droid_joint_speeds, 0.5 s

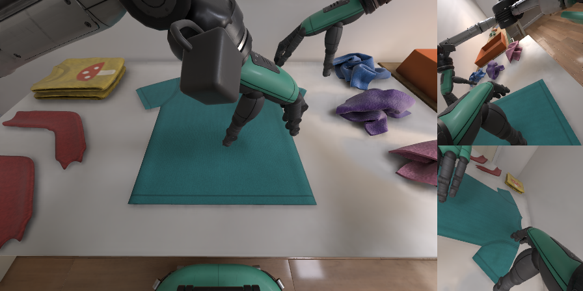R joints 120 51 -85 76 119 -77 -45, 637 -211 884, -1 0 -100, 32 95 0, 96, tips 15 -12 123, 21 106 124, 4 106 125, -13 107 122, -28 104 102. L joints 111 33 -71 120 92 -67 11, 420 -73 881, 0 -5 -100, -20 98 -5, 96, tips 15 12 123, 21 -106 124, 4 -106 125, -13 -107 122, -28 -104 102. Torso joints 80. Base. Head 0 32. Camera 246 0 1085, 59 0 -81, 0 -100 0

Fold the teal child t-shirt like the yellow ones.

[-0.01, -0.01, -0.01, -0.01, 0.00, 0.01, -0.01, 0.00, 0.000, 0.000, 0.000, 0.000, 0.000, 0.000, 0.000, 0.000, 0.000, 0.000, 0.000, 0.000, 0.000, 0.000, 0.000, 0.03, -0.48, -0.11, -0.09, -0.02, -0.01, 0.01, 0.00, 0.000, 0.000, 0.000, 0.000, 0.000, 0.000, 0.000, 0.000, 0.000, 0.000, 0.000, 0.000, 0.000, 0.000, 0.000, 0.004, 0.000, 0.000, 0.000, 0.00, 0.00]
